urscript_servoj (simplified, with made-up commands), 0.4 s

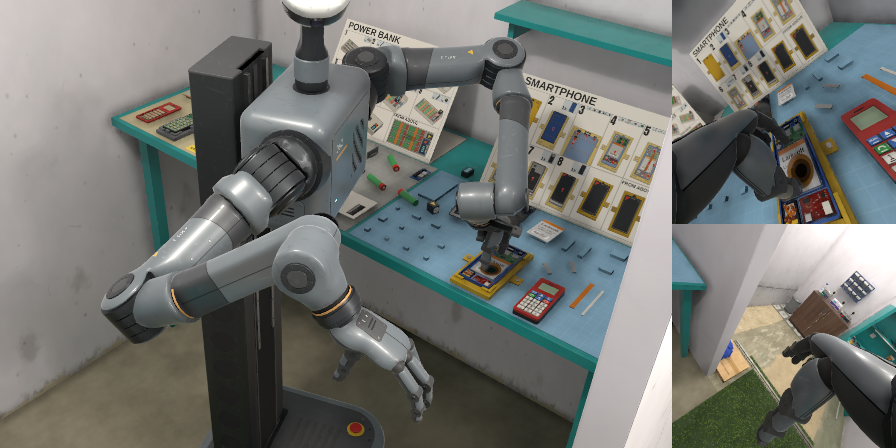R joints -36 55 63 136 82 -87 8, 353 -494 254, 0 0 -100, 100 0 0, 96, tips 17 -13 122, 29 106 123, 6 107 125, -18 107 121. L joints 87 49 -98 112 -108 101 -21, 427 144 47, 0 2 -100, -22 -98 -2, 34, tips 16 -11 124, 27 -81 125, 6 -43 74, -13 -40 66. Torso joints 670. Base. Camera 521 -1208 1026, -26 78 -57, 94 33 2
right: servoj([-0.6254, 0.9642, 1.0921, 2.3751, 1.4349, -1.5266, 0.1332])
right: rq_move(0)
right: set_thumb([0.017, -0.013, 0.122])
right: set_index([0.029, 0.106, 0.123])
right: set_middle([0.006, 0.107, 0.125])
right: set_ring([-0.018, 0.107, 0.121])
left: servoj([1.5153, 0.8584, -1.7077, 1.9548, -1.8795, 1.7586, -0.3649])
left: rq_move(164)
left: set_thumb([0.016, -0.011, 0.124])
left: set_index([0.027, -0.081, 0.125])
left: set_middle([0.006, -0.043, 0.074])
left: set_ring([-0.013, -0.040, 0.066])
set_torso([0.670])
set_base([0.000, 0.000, 0.0000])

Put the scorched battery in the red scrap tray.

left: servoj([1.5146, 0.8571, -1.7073, 1.9522, -1.8793, 1.7584, -0.3664])
left: rq_move(153)
left: set_thumb([0.017, -0.008, 0.123])
left: set_index([0.027, -0.084, 0.125])
left: set_middle([0.006, -0.044, 0.074])
left: set_ring([-0.013, -0.040, 0.067])
